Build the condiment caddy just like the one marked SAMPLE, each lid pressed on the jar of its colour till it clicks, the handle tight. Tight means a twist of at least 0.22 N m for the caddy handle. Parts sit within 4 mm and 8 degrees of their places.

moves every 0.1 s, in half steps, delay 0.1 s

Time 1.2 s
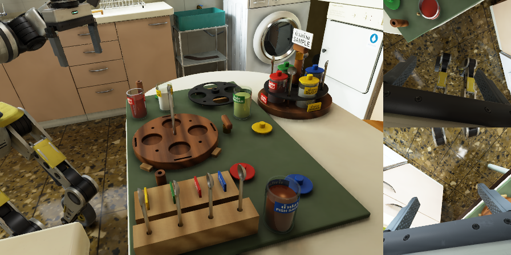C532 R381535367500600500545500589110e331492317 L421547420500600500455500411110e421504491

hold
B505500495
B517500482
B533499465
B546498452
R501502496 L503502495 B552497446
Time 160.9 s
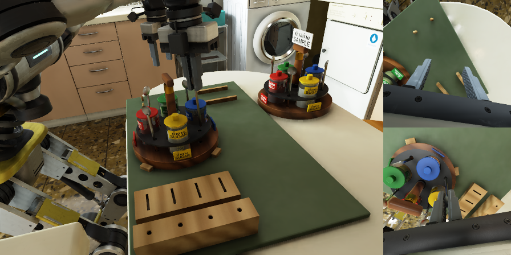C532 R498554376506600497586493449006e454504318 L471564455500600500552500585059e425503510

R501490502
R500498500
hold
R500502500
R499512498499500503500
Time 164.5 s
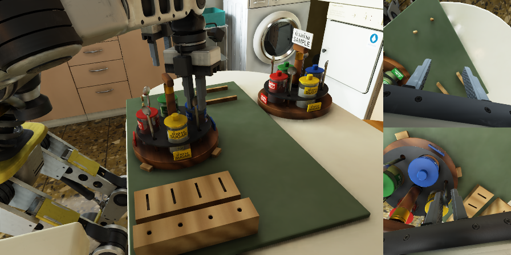C532 R498566375502600493586495449017e457509319 L471564455500600500552500585059e425503510

R508430485502500499500
R520438458503500501500e483478485
R533450431505500503540
R538462415505500503540
R542470407504500501528
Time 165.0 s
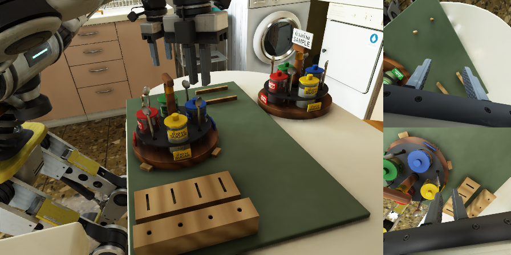C532 R502549367502600496586496449032e453503316 L470564455500600500552500585059e425503510

R542472407504500501500
R539482417504500501500
R533502431503500501500
R521512454
R509508481
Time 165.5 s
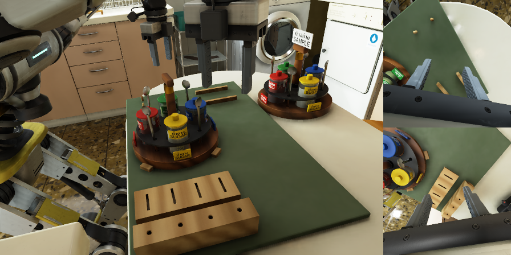C532 R512544344500600500586500449060e451506309 L470564455500600500552500585059e425503510

R501500497500500500500
hold
R500500500
R494504514500500500470
R482510541502502499500
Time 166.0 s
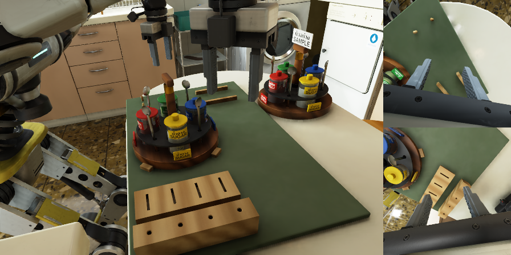C532 R513545342500600500586500449060e451507309 L471564455500600500552500585059e425503510

R471514568504500499500
R463516583504500501500e501492510
R459520590504500501500
R458520593504500501500
R463526583504500501500
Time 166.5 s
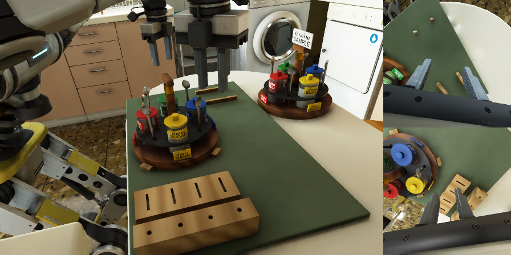C532 R505549360500600503586501448030e452506311 L470564455500600500552500585059e425503510

R472534563
R483540539504500499500
R493542517
R499542503
R500542500
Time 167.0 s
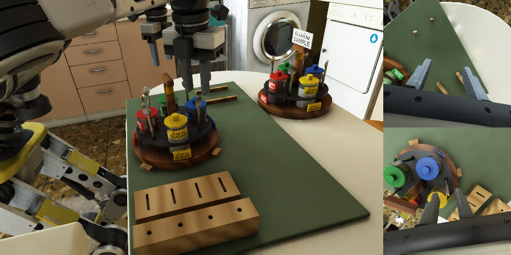C532 R499558374501600505586502449030e455508314 L471564455500600500552500585059e425503510

R502544499
R501542497
R499532498
R500514500
hold
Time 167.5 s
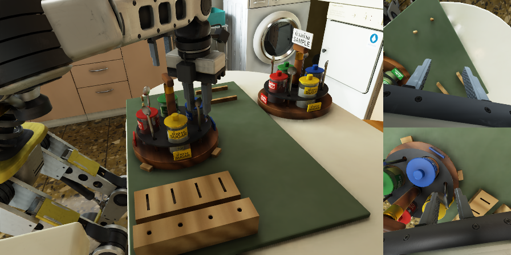C532 R499569374500600506586503449030e456513313 L471564455500600500552500585059e425503510

R500500500
R500500500500500500478
R500500500
hold
R500500500500500500497
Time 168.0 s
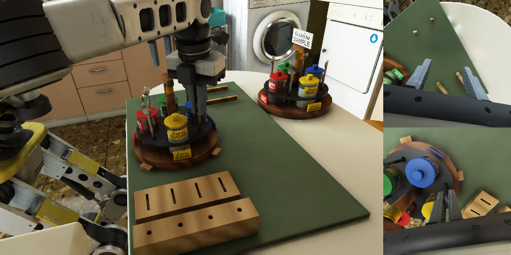C532 R499569374501600506586503448007e456513313 L470564455500600500552500585059e425503510

hold
hold
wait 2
R499500503496500499500
R497500505491500499500
R498500507491500497500
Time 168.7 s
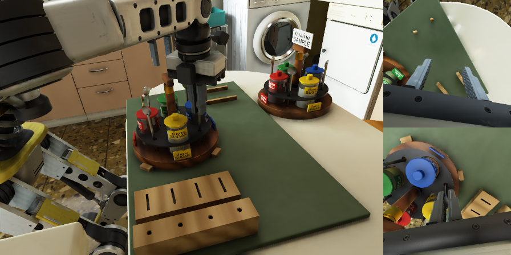C532 R499569374501600505586502448006e456513313 L470564455500600500552500585059e425503510

R497500505491500497500e501484516
R497500505491500497500
R497500505491500499500
hold
hold
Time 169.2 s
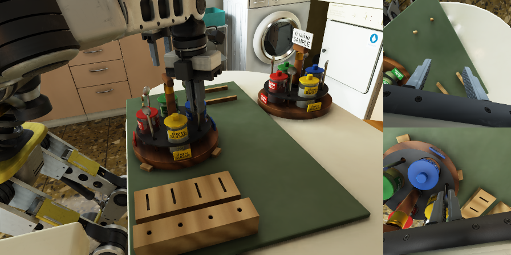C532 R498569376503600496586495449006e457510318 L470564455500600500552500585059e425503510

R500500500
hold
R500500500499500498522
hold
hold
hold
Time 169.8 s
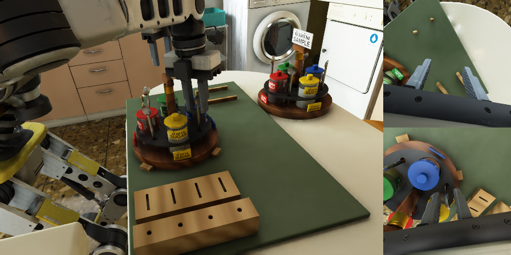C532 R498569376504600496586494449028e457510318 L470564455500600500552500585059e425503510

R500494500
R500472500
R500448500
R500436500
R501434496
